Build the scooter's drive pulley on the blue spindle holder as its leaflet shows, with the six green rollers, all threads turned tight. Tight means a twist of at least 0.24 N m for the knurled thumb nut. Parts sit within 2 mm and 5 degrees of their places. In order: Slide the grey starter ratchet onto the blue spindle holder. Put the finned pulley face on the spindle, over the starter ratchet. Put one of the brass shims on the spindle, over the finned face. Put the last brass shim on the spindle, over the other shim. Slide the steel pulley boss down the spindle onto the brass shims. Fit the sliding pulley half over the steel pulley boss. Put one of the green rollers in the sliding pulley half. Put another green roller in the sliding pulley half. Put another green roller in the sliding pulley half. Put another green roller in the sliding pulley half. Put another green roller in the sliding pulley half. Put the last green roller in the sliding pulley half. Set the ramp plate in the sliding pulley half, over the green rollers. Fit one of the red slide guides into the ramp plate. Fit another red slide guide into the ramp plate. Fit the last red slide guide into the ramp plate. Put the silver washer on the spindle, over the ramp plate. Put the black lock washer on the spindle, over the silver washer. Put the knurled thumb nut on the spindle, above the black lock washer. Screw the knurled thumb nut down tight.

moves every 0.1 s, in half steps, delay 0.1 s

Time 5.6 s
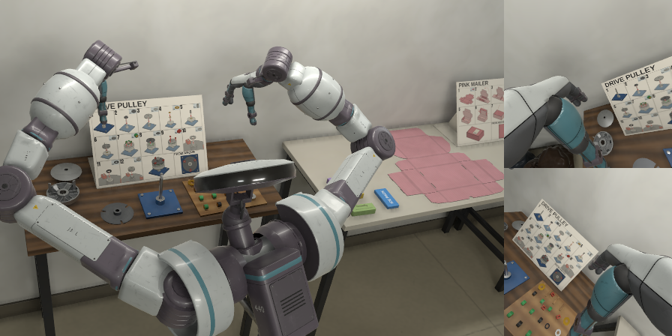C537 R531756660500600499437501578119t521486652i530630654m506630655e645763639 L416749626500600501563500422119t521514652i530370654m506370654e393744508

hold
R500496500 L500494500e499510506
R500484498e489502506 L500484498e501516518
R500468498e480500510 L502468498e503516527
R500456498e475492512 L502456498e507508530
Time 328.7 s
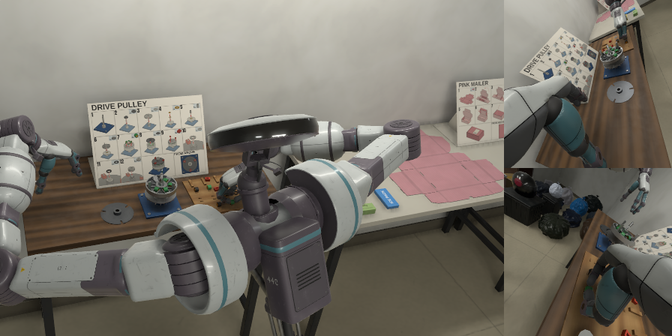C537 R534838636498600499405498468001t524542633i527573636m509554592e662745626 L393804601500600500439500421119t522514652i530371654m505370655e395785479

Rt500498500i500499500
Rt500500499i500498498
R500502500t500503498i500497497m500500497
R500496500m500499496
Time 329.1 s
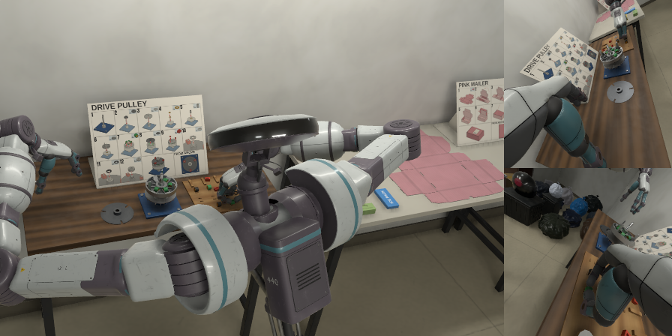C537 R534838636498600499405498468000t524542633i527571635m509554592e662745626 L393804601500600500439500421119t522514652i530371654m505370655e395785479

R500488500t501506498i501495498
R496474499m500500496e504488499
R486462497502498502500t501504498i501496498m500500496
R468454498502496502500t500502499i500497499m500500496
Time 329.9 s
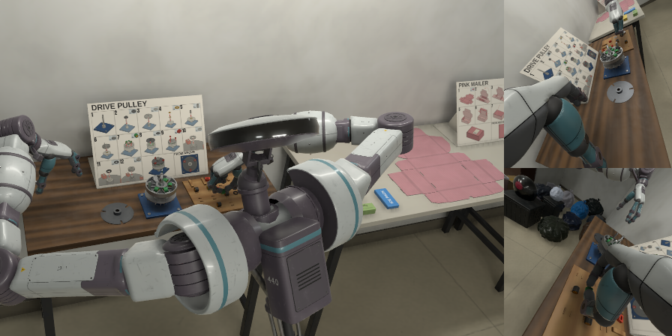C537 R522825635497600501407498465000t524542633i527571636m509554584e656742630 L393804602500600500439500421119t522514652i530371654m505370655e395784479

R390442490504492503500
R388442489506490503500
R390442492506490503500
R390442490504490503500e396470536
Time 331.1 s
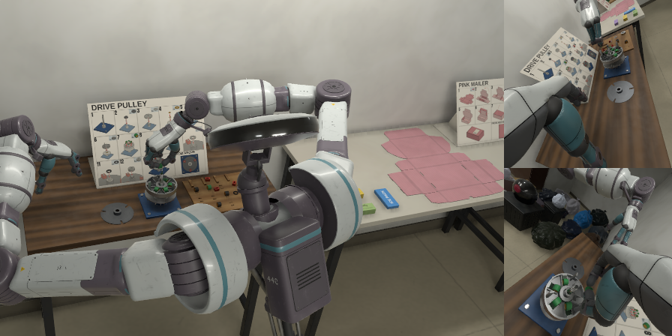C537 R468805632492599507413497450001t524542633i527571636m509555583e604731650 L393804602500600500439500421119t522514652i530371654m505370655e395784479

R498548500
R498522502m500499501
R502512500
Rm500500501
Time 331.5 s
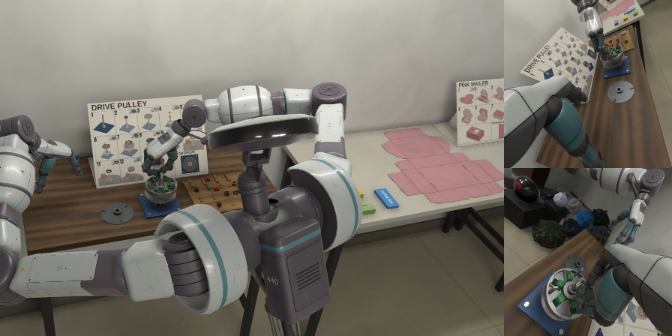C537 R467812632492599507414497449000t524542634i527571636m509555583e602735650 L393804602500600500439500421119t522514652i530371654m505370655e395784479

Rm500500501
hold
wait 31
Rt501503498i501498499
hold
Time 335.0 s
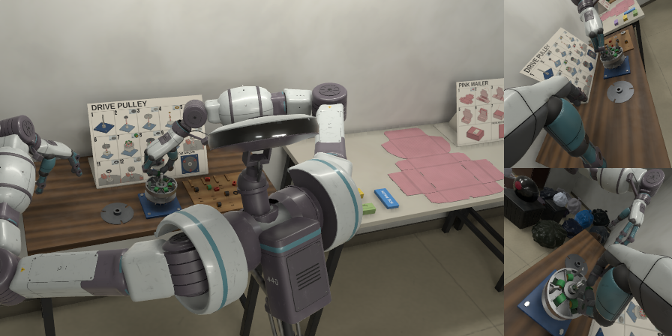C537 R467812632492599507414497449000t524542633i527571636m509554584e602735650 L393804601500600500439500421119t522514652i530371654m505370655e395784479

hold
hold
hold
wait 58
R500512500
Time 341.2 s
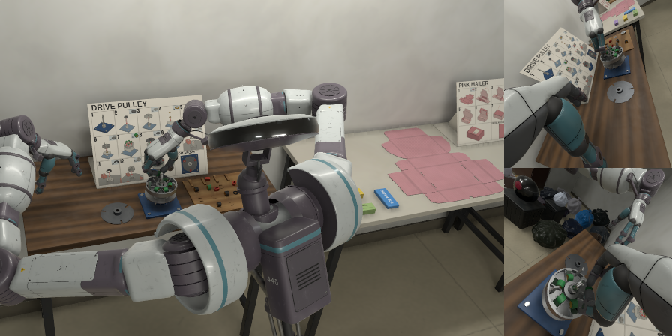C537 R467812632492599507414497449000t525542633i528571636m509554584e602735650 L393804601500600500439500421119t522514652i530371654m505370655e395784479

R500522500500498500500
R500528500
R500522500
R500512500
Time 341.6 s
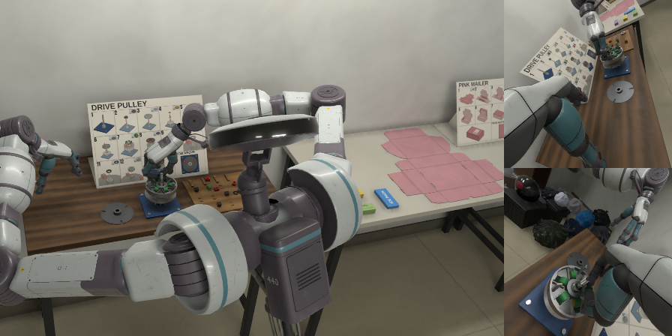C537 R467816632492599507414497449000t525542633i528571636m509554584e602737650 L393804602500600500439500421119t522514652i530371654m505370655e395784479

R500504500
hold
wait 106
R500502500
hold
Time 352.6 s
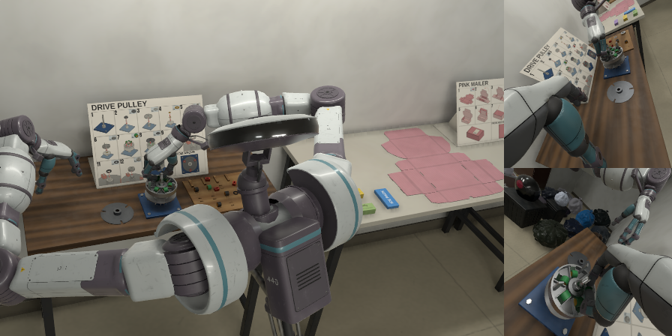C537 R467817632492599507414497449000t525542633i528571636m509554584e602738650 L393804601500600500439500421119t522514652i530371654m505370655e395784479

R500504502
R500504502
R500506500e500498500
R500506498e500496500
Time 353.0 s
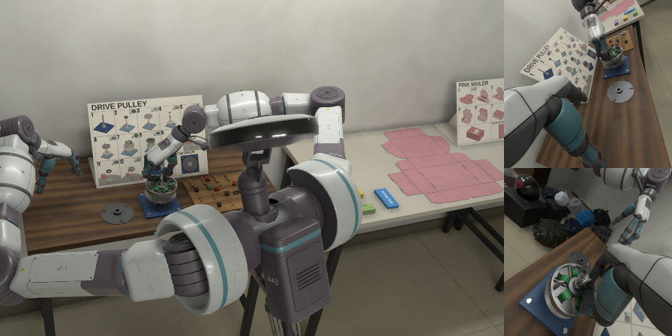C537 R467818633492599507414497449000t525542633i528571636m509554584e602738650 L393804601500600500439500421119t522514652i530371654m505370655e395784479

R500504500500498500500e500498500
hold
R500500500
hold
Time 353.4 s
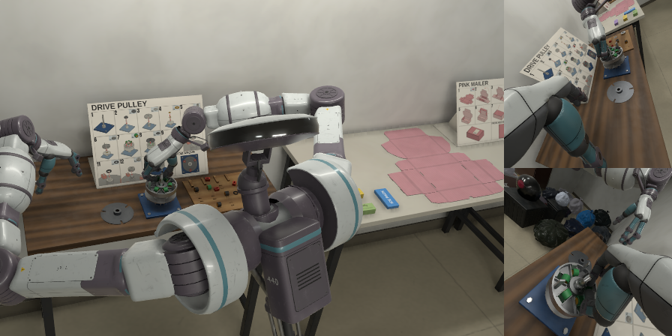C537 R467819633491599507415496448000t525542633i528571636m509554584e601738650 L393804601500600500439500421119t522514652i530371654m505370655e395784479

hold
hold
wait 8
Rt501502500i500497498
hold
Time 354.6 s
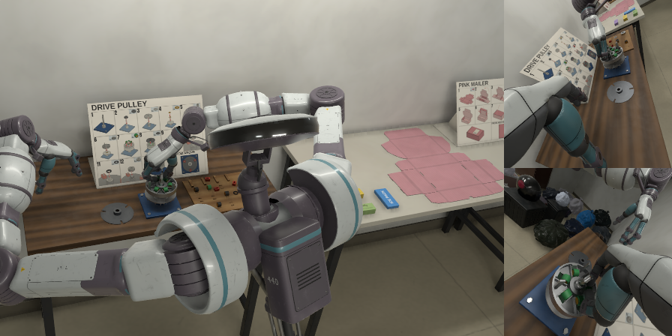C537 R467819632491599507415497448000t525542633i528571636m509554584e601738650 L393804601500600500439500421119t522514652i530371654m505370655e395784479

hold
hold
hold
hold
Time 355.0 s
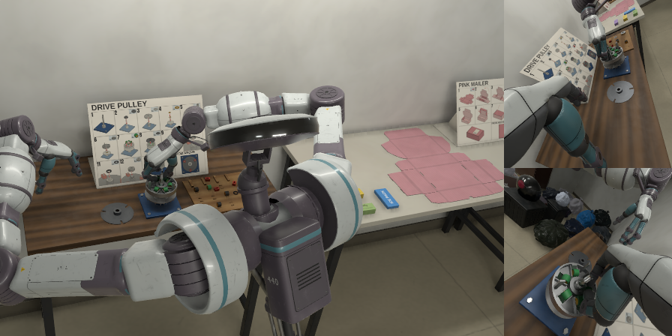C537 R467819632492599507415497448000t525542633i527571635m509554584e601738650 L393804601500600500439500421119t522514652i530371654m505370655e395784479

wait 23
Rt499503499
hold
hold
hold
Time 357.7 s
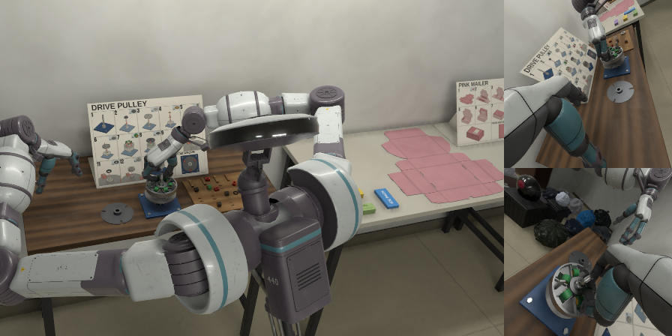C537 R467819632492599507415497448000t524542633i527571635m509554584e601738650 L393804601500600500439500421119t522514652i530371654m505370655e395784479

hold
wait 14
Rt501503499i500498500
hold
hold
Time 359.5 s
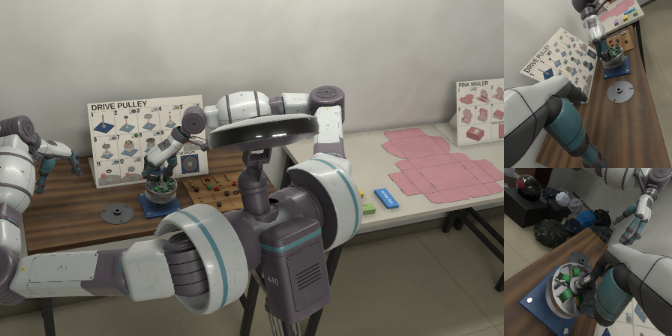C537 R467819632492599507415497448000t524542633i527571636m509554584e601738650 L393804601500600500439500421119t522514652i530371654m505370655e395784479

hold
hold
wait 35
Rt500502499i501497498
hold
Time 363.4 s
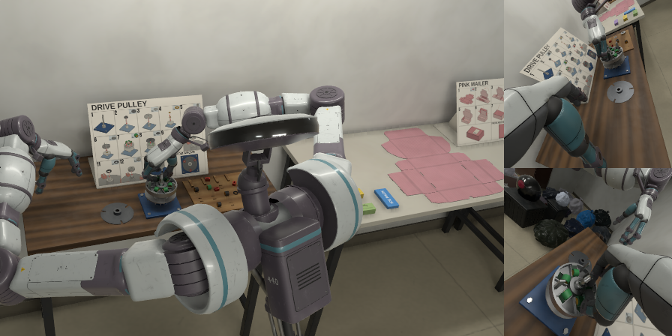C537 R467819632491599507415497448000t524542633i527571636m509554584e601738650 L393804601500600500439500421119t522514652i530371654m505370655e395784479

hold
hold
R502500500500506500500
R502500502500512500500
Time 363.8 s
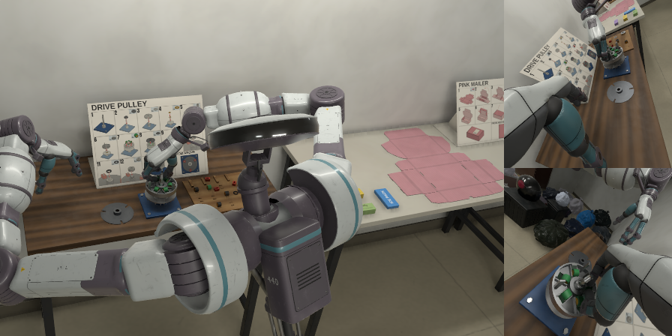C537 R467819632492599507415497448000t524542633i527571636m509554584e601737650 L393804601500600500439500421119t522514652i530371654m505370655e395784479

R504500503500520500500
R505500505500528500500
R507500505500538500500t500503499e517468497
R511500504500546500500e513472496
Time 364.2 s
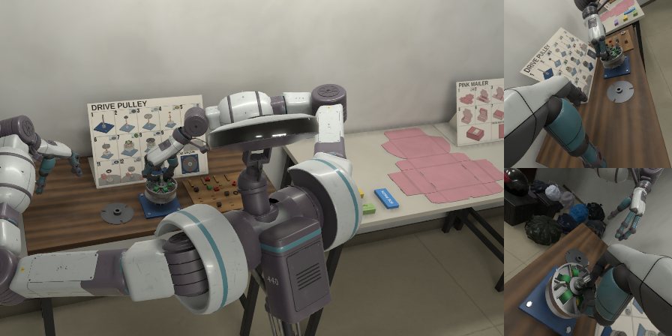C537 R468819633493599508407497462000t524542633i527571636m509554584e603734650 L393804601500600500439500421119t522514652i530371654m505370655e395784479

R511500504500552500500i500496498e523500498
R514502503500554502500t500504498m500500498e525526498
R511500504502554502500i501495498m500501497
R512500502502550500500t501505498
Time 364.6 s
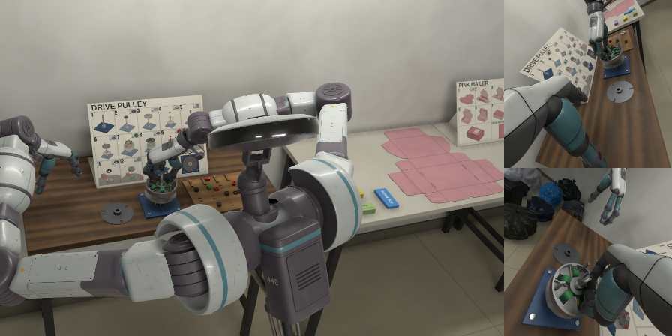C537 R470819634496600509400497492000t524542633i527571636m509555584e606734650 L393804601500600500439500421119t522514652i530371654m505370655e395784479

R508500501502544500500i501494497m500501497
R508500499502538500500
R506500499502532500500
R506500499502526500500
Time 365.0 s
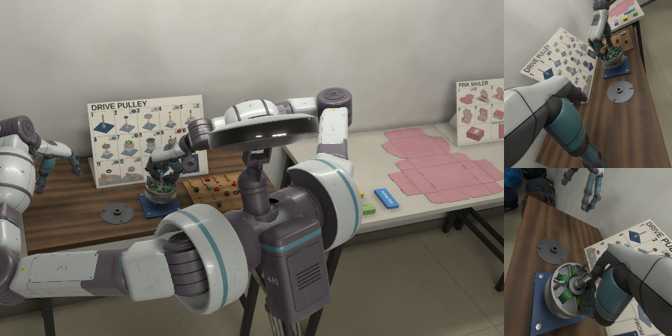C537 R472819634499599510403497523001t524542634i527571636m509556580e607738650 L393804601500600500439500421119t522514652i530371654m505370655e395784479

R504500499502518500500
R502500498500512500500t501504498i501496498m500500499e494498501
Rt501503499i501497499m500500501
Rm500499503
